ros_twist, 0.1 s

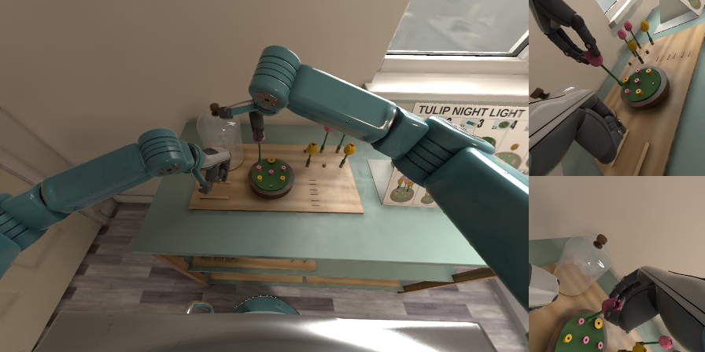R 542 26 200, 0 0 -100, 98 18 0, 19, tips 15 32 124, 23 66 125, 6 66 125. L 466 127 96, 0 0 -100, -88 47 0, 0, tips 21 -44 80, 18 -47 124, 6 -43 74. Base. Camera 144 2 547, 59 1 -80, 2 -100 0

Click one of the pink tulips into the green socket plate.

right_twist: {linear: {x: 0.000, y: 0.000, z: 0.000}, angular: {x: 0.00, y: 0.00, z: 0.00}}
right_gripper: {position: 0.005}
right_thumb: {thumb_x: 0.000, thumb_y: 0.000, thumb_z: 0.000}
right_index: {index_x: 0.000, index_y: 0.000, index_z: 0.000}
right_middle: {middle_x: 0.000, middle_y: 0.000, middle_z: 0.000}
left_twist: {linear: {x: 0.000, y: 0.000, z: 0.000}, angular: {x: 0.00, y: 0.00, z: 0.00}}
left_gripper: {position: 0.000}
left_thumb: {thumb_x: 0.000, thumb_y: 0.000, thumb_z: 0.000}
left_index: {index_x: 0.000, index_y: 0.000, index_z: 0.000}
left_middle: {middle_x: 0.000, middle_y: 0.000, middle_z: 0.000}
cmd_vel: {linear: {x: 0.000, y: 0.000}, angular: {z: 0.00}}
